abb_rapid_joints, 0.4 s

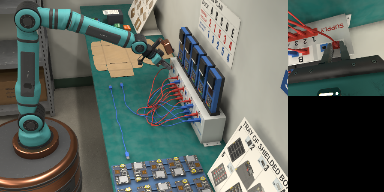R joints 3 2 110 7 19 -8, 820 -26 113, 74 1 -67, -1 100 0, 22. Base. Camera 305 -1656 1098, 19 80 -57, 98 -21 3
MoveAbsJ [2.6,2.1,110.3,6.9,19.5,-8.5], vmax, fine, tool0;
g_MoveTo 21.5;
Set_base [0.0,0.0,0.0];

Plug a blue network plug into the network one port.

MoveAbsJ [2.7,1.4,110.2,6.8,20.3,-8.4], vmax, fine, tool0;
g_MoveTo 26.5;
Set_base [-0.1,0.0,0.0];
